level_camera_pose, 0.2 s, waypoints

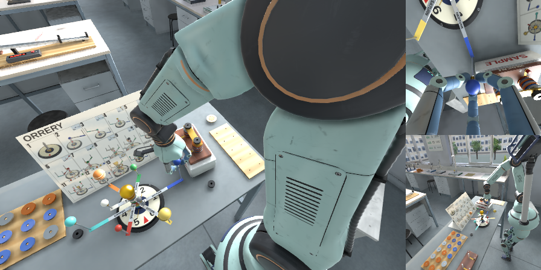R -88 524 297, 10 99 5, 26 -8 96, 13, tips 0 -15 145, 12 6 145, -13 6 145. Base. Camera 1540, 0 78 63, 100 0 0
R478631324510599505526492596013t500500500i500500500m500500500 B500500500

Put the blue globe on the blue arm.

R478630324511599504526493596010t500501500i498500500m502500499
